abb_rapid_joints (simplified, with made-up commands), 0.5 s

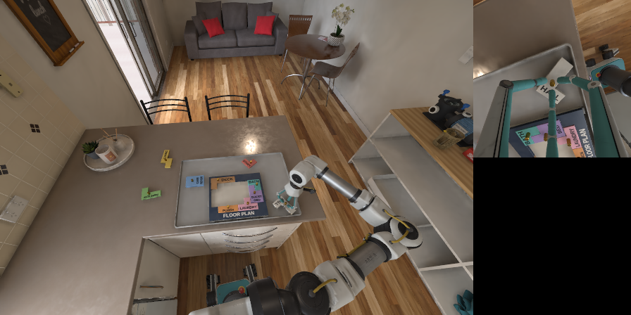R joints 84 80 -79 113 -91 92 88, 413 -365 43, 0 0 -100, -56 83 0, 25, tips 0 -19 199, 17 9 200, -16 10 199. Torso joints 344. Base. Camera 84 -26 962, 59 -12 -80, -20 -98 -1
MoveAbsJ [83.5,80.3,-79.3,112.8,-91.2,92.5,88.2], v10, fine, tool0;
g_MoveTo 24.9;
Set_thumb [0.0,-18.8,199.1];
Set_index [16.6,9.3,199.9];
Set_middle [-16.1,9.6,199.4];
Set_torso [344.2];
Set_base [0.0,0.0,0.0];

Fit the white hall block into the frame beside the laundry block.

MoveAbsJ [82.3,80.4,-79.9,112.8,-92.1,90.8,88.1], v30, fine, tool0;
g_MoveTo 25.0;
Set_thumb [0.0,-18.2,199.8];
Set_index [16.7,9.7,199.8];
Set_middle [-16.1,9.8,199.4];
